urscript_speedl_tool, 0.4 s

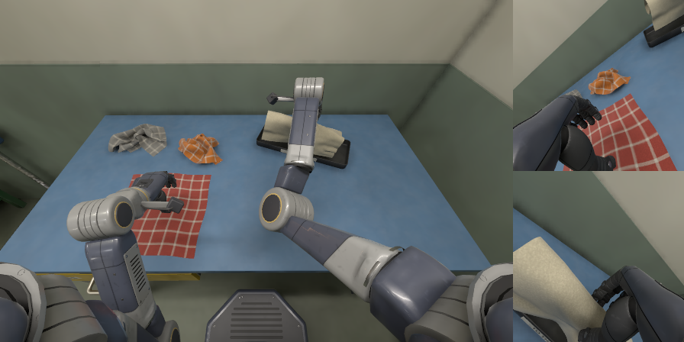R 176 454 582, 18 98 7, 20 -11 97, 38, tips 18 5 124, 23 59 128, 6 57 130, -12 47 121, -28 48 109. L -249 485 284, -1 98 18, 8 18 -98, 60, tips 15 -9 124, 21 -84 125, 4 -84 125, -13 -85 121, -28 -87 109. Base. Head 0 52. Camera 1463, 0 79 61, 100 0 0

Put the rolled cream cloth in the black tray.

speedl(in_tool([0.001, 0.001, 0.001, 0.00, 0.00, 0.00]), a=5) # right
rq_move(192) # right
set_thumb([0.000, 0.000, 0.000]) # right
set_index([0.000, 0.000, 0.000]) # right
set_middle([0.000, 0.000, 0.000]) # right
set_ring([0.000, 0.000, 0.000]) # right
set_little([0.000, 0.000, 0.000]) # right
speedl(in_tool([0.000, -0.002, 0.002, 0.00, 0.00, 0.00]), a=5) # left
rq_move(96) # left
set_thumb([0.000, 0.000, 0.000]) # left
set_index([0.000, 0.000, 0.000]) # left
set_middle([0.000, 0.000, 0.000]) # left
set_ring([0.000, 0.000, 0.000]) # left
set_little([0.000, 0.000, 0.000]) # left
set_base([0.001, 0.000, 0.000])
set_head([0.00, 0.00])
